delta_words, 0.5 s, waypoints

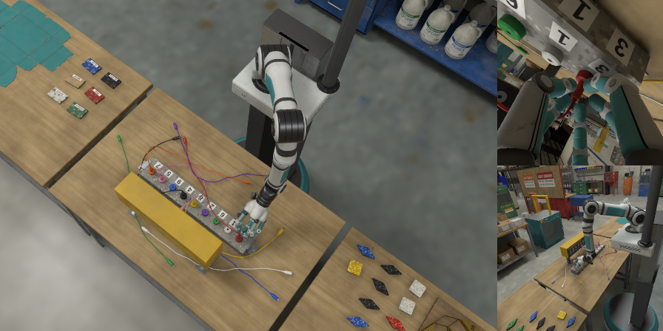R 83 1869 582, -47 68 -56, 62 -20 -76, 25, tips 0 -21 147, 19 -6 146, 12 16 146, -12 17 146, -20 -6 146. Base. Camera 1965, 5 90 42, 100 -6 0

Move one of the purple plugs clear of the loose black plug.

R right 21 up 42 away 26 tipaway 0 open 3t500499500i502500500m501501501r499502500l499499500 B500500500
